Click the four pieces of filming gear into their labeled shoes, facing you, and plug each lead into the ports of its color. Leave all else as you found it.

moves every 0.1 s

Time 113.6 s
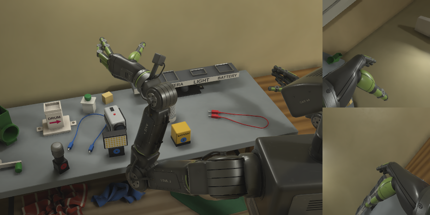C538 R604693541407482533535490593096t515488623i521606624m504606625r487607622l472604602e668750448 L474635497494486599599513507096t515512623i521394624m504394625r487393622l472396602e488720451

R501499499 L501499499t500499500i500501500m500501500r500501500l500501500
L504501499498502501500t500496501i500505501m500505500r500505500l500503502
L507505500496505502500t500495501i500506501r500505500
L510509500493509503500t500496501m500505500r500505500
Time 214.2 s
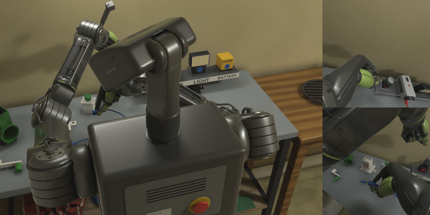C538 R451688491448583479458496591003t517531624i516554626m507544565r490542557l478541552e552692475 L466668555563569536560488421000t515464624i516442625m506456574r490460566l478461560e426667452

B500495500
B500485500
B500473500
B500462500
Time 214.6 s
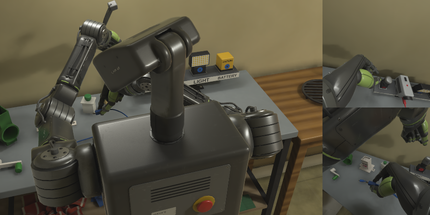C538 R456688492448583479458496591003t517531624i516554626m507544565r490542557l478541552e558692477 L470668556563568537560487421000t515464624i516442625m506456574r490460566l478461560e432667454

B500452500
B500445500
B500442500
B501441501
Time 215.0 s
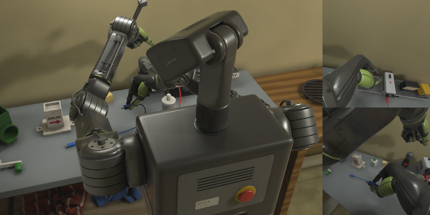C538 R479688499447582479458496591003t517531624i516554626m507544565r490542557l478541552e579692483 L494668563563569536560488421000t515464624i516442625m506456574r490460566l478461560e454667460

B501442501
B500446500
B500452500
B500461500
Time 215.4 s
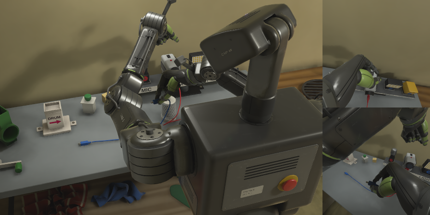C538 R502688506447582479458496590003t517531624i516554626m507544565r490542557l478541552e601692490 L516668570563569536560488421000t515464624i516442625m506456574r490460566l478461560e476667467

B500471500
B500484500
hold
hold
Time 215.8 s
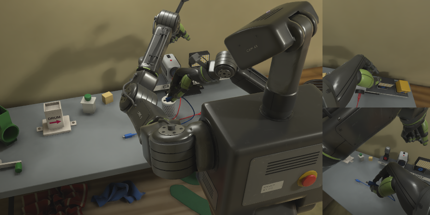C538 R510688508447582479458496590003t517531624i516554626m507544565r490542557l478541552e609692492 L524668572563569537560488421000t515464624i516442625m506456574r490460566l478461560e484667469

hold
hold
hold
hold
